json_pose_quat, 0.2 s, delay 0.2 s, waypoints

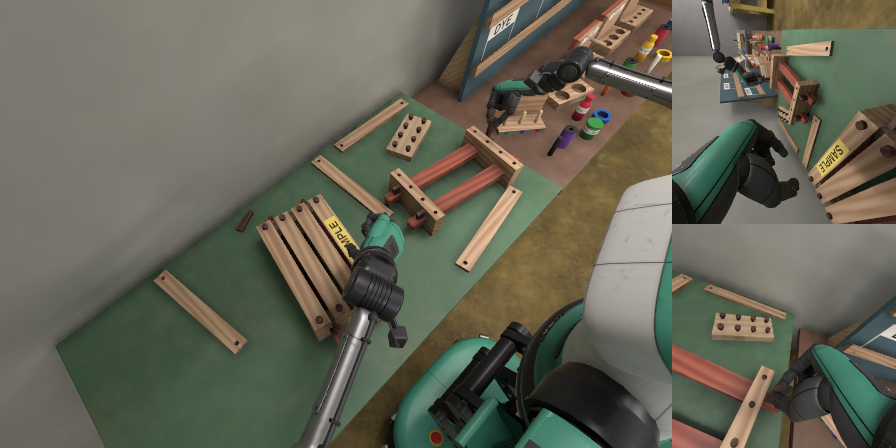R 513 -450 120, -2 27 -96, 98 -19 -7, 0, tips 15 35 125, 16 56 126, 6 45 66, -10 42 59, -22 41 53. L 460 95 222, 74 -2 -67, 10 99 9, 20, tips 15 -23 124, 16 -71 126, 6 -44 74, -10 -40 66, -21 -39 59. Base. Camera 227 330 828, 42 -32 -85, -68 -73 -6
{"right": {"position": [0.513, -0.450, 0.120], "rotation": [0.110, -0.767, -0.627, -0.079], "gripper": 0.000, "thumb": [0.015, 0.035, 0.125], "index": [0.016, 0.056, 0.126], "middle": [0.006, 0.045, 0.066], "ring": [-0.010, 0.042, 0.059], "little": [-0.022, 0.041, 0.053]}, "left": {"position": [0.460, 0.095, 0.222], "rotation": [0.405, 0.066, 0.912, 0.020], "gripper": 0.020, "thumb": [0.015, -0.023, 0.124], "index": [0.016, -0.071, 0.126], "middle": [0.006, -0.044, 0.074], "ring": [-0.010, -0.040, 0.066], "little": [-0.021, -0.039, 0.059]}, "base": [0.000, 0.000, 0.000]}

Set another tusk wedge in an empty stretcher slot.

{"right": {"thumb": [0.016, 0.041, 0.123], "index": [0.017, 0.049, 0.124], "ring": [-0.010, 0.041, 0.059], "little": [-0.021, 0.040, 0.053]}, "left": {"position": [0.459, 0.096, 0.223], "rotation": [0.405, 0.067, 0.912, 0.023], "index": [0.015, -0.071, 0.125], "ring": [-0.010, -0.040, 0.065], "little": [-0.022, -0.039, 0.060]}, "base": [0.000, 0.000, -0.001]}
